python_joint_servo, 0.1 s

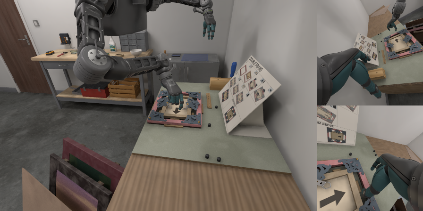R joints 39 46 -87 122 7 -95 115, 377 -168 957, 1 2 -100, 83 -55 0, 45, tips 16 5 123, 15 87 122, 6 43 75, -10 40 66. L joints 61 105 -71 121 119 -52 -50, 381 401 1195, 0 0 -100, -57 82 0, 96, tips 15 13 123, 24 -104 125, 7 -107 125, -10 -40 66. Torso joints 549. Base. Camera 646 -840 1392, -41 75 -52, 89 45 -5
right.servo_j([0.680, 0.802, -1.524, 2.134, 0.129, -1.661, 2.003])
right.gripper.move(0.045)
right.move_thumb(0.016, 0.005, 0.123)
right.move_index(0.015, 0.087, 0.122)
right.move_middle(0.006, 0.043, 0.075)
right.move_ring(-0.010, 0.040, 0.066)
left.servo_j([1.072, 1.833, -1.242, 2.119, 2.084, -0.899, -0.871])
left.gripper.move(0.096)
left.move_thumb(0.015, 0.013, 0.123)
left.move_index(0.024, -0.104, 0.125)
left.move_middle(0.007, -0.107, 0.125)
left.move_ring(-0.010, -0.040, 0.066)
torso.move(0.549)
base.move(0.000, 0.000, 0.000)

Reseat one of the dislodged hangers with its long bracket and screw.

right.servo_j([0.697, 0.839, -1.562, 2.170, 0.102, -1.560, 1.896])
right.gripper.move(0.030)
right.move_thumb(0.016, 0.016, 0.107)
right.move_index(0.016, 0.076, 0.107)
left.move_index(0.023, -0.106, 0.124)
left.move_ring(-0.010, -0.041, 0.066)
